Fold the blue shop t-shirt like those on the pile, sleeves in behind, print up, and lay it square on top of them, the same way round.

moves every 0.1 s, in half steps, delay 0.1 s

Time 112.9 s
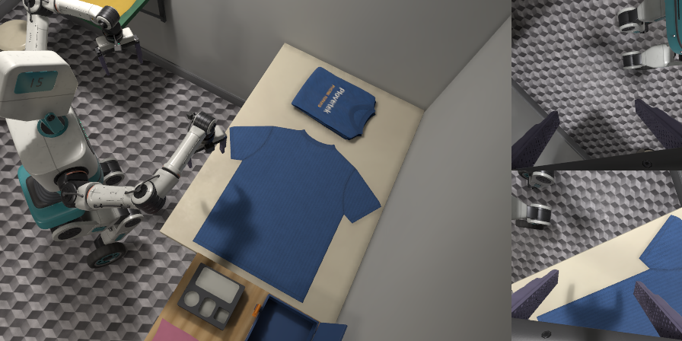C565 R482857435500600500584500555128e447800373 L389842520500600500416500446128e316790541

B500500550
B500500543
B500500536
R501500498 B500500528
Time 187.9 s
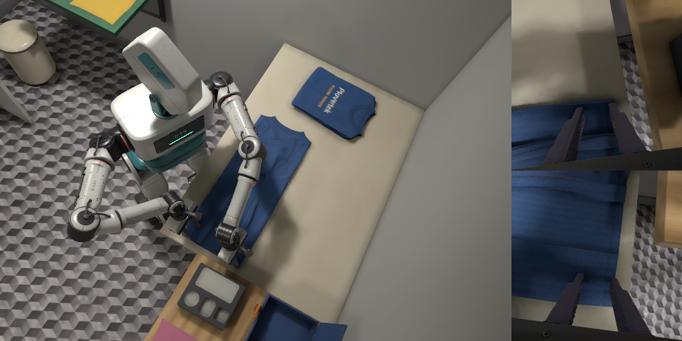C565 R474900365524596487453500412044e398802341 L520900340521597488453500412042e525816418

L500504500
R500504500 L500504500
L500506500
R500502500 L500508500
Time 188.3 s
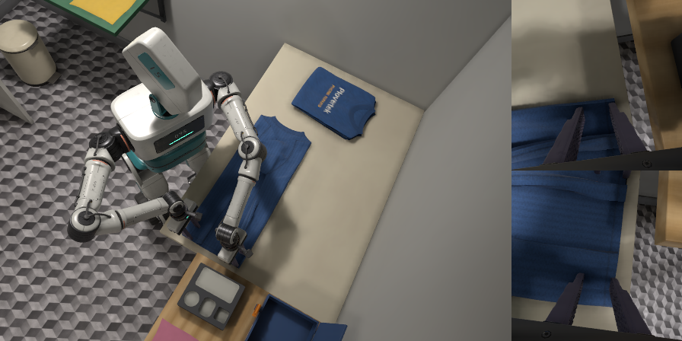C565 R474901365524596487453500412044e398803341 L520901340521597488453500412042e524816418

R500504500 L500508500
L500508500
L500510500
R500504500 L500508500
hold
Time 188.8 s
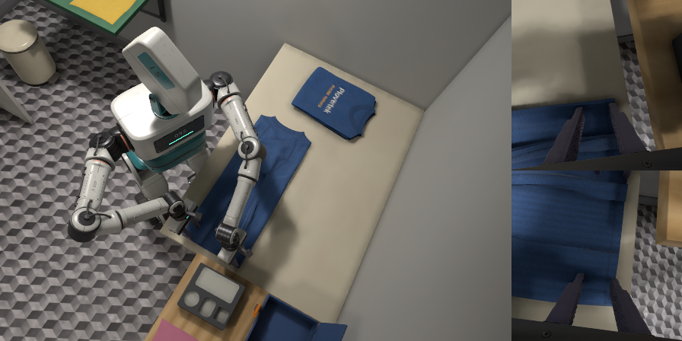C565 R474901365524596487453500412044e398803341 L520902340521597488453500412042e524817418

R500504500
R500504500
L499506502
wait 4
L500508500
R500506500
hold
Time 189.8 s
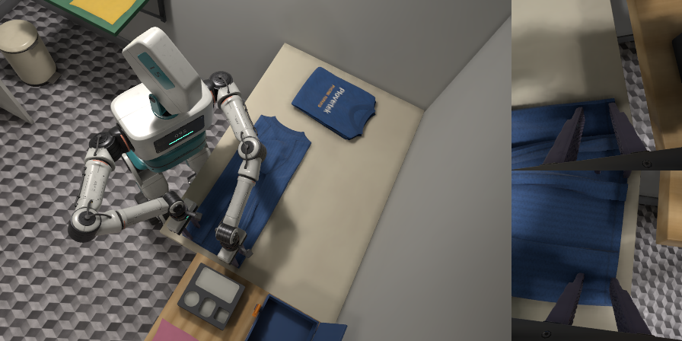C565 R474902365524596487453500412044e399803341 L520902340521597488453500412042e524817418

R500504500500500500494 L501508503502500501496
R502504501
R501504503500498500490 L503510503500500500490
R503504503 L502510505501500498490
R503504503502500501490 L504508506503500499490
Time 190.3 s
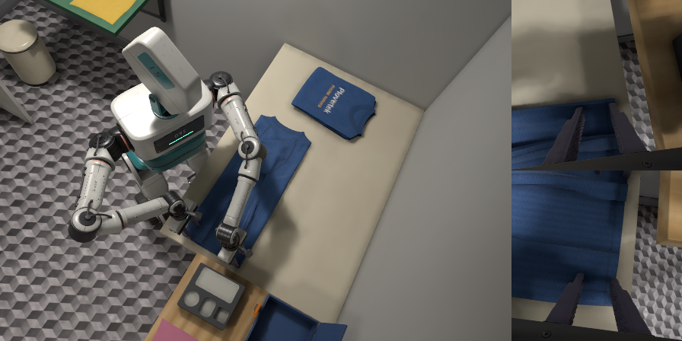C565 R474901366525596486453500412039e399803341 L520902340521597488453499412039e525816419

R503504503502500501494 L502508505502500501496
R503504503500500500490 L504508506502500501490
R502506505 L504510506502500501490
R502506505500500500490 L504510506503500499490
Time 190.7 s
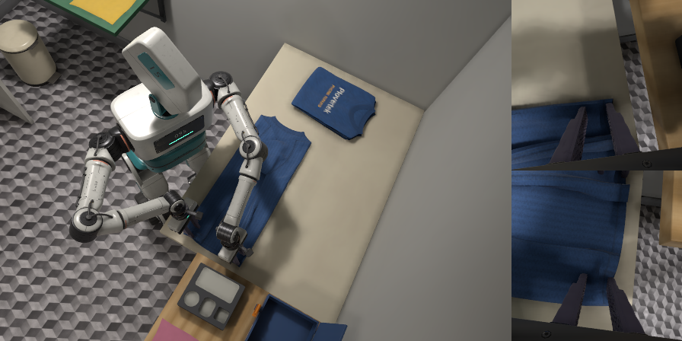C565 R474902366524596486453500412031e400803341 L521902341521597488453499412024e526816419

R501504503502500501494 L502508505503500499495
R503506503502500501490 L501510507502500501490
R502506505 L501510507500500500500
R502506505500500500490 L504510506500500500495
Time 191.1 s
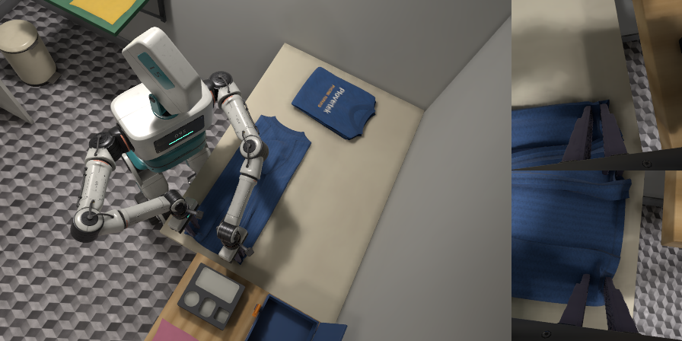C565 R475902367524596487453500412023e401804341 L521902342521597488453499412014e527815419

R501506503500500500494 L504510506
R502506505502500501492 L504510506503500499496
R502506505 L504510506
R502506505502500501495 L504510506
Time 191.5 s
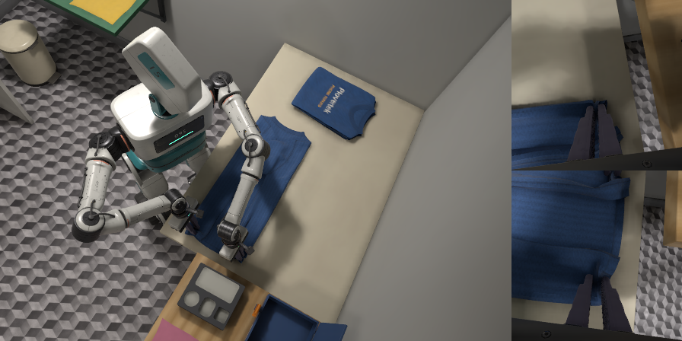C565 R475902368524596487453500412006e402804341 L522902343522597488453499412007e528815420

R502506505 L504510506
L504510506
R501508503
hold
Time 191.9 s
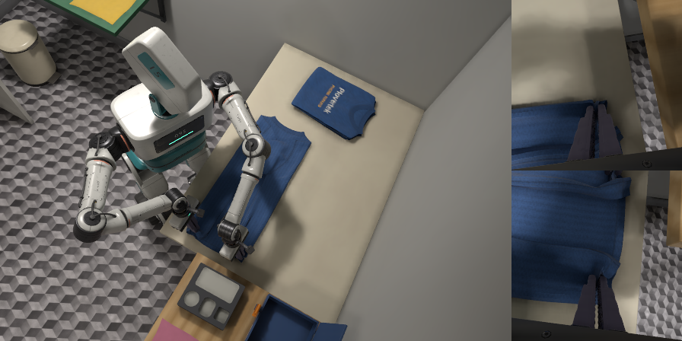C565 R476902369524596487453500412005e402804341 L522902343522597488453499412006e528815420

R501506503500500500490
hold
R500508500
L503508503
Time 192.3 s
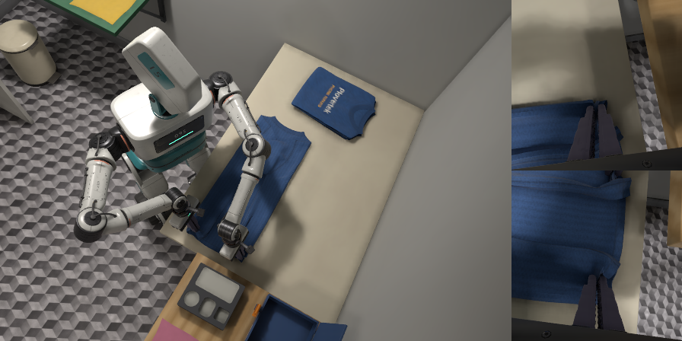C565 R476902369524596486453499412005e403804341 L522902343522597488453499412006e528815420

hold
R500508500502500501500
L501508503
hold
R499504502 L503506503
R502498505 L504500506
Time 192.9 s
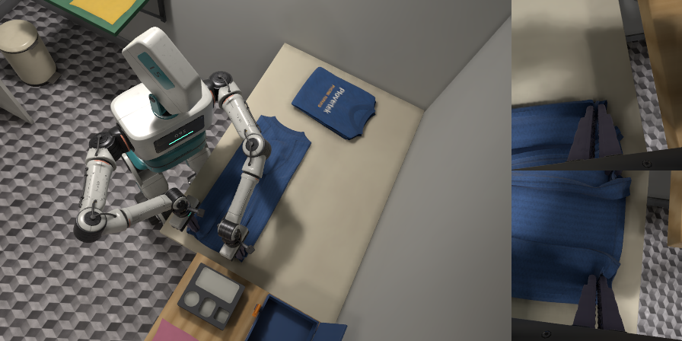C565 R476902369524596487453500412005e403804341 L522902344522597488453500412006e528814420

R505490509 L505490509
R506482511503500499500 L508482512
R508476512 L509476515503500499490
R509472515 L508474517
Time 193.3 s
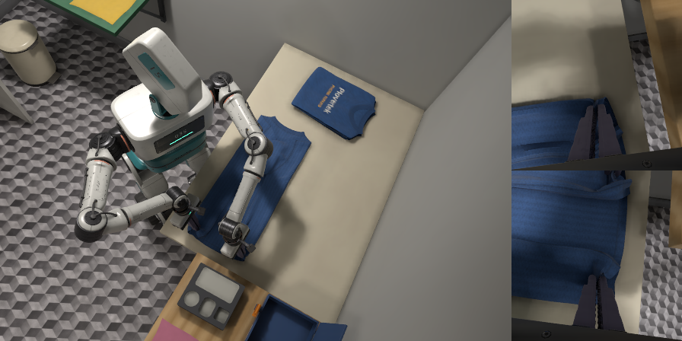C565 R477899371524596488453501412004e403802342 L523899346522597489453500412006e531811422

R511472518 L510472518
R512470521 L512470521
R511468523503500499500 L512468521502500501500
R512464526 L512466526504500500500
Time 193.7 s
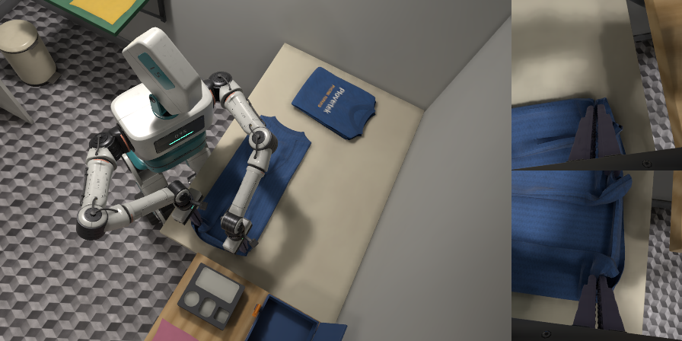C565 R479892375525596488453501412004e405798343 L526893350522597490453501412005e535806426

R515462529504500500500e515474511 L515460529
R519458535504500500500e520470514 L519456535505500498500
R522452539504500500500e522472514 L522452539
R523450541504500500500e524472515 L522450543504500500500
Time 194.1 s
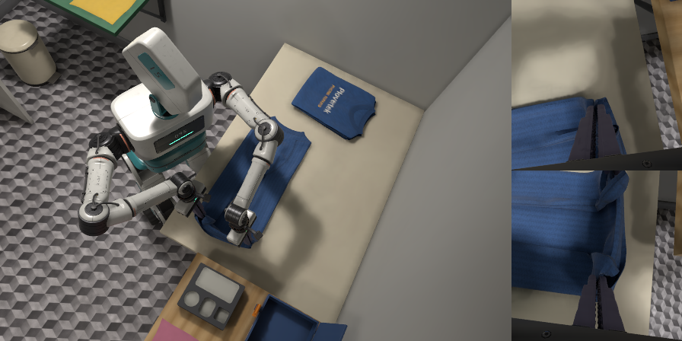C565 R482883382525596491453504412004e409792346 L529884357523597492453504412005e540799431

R524450544504500500500 L526450545504500500500
R525448547504500500500 L527448547505500498500
R525450547504500500500 L525448547505500498500
R525450547504500500500 L525450547
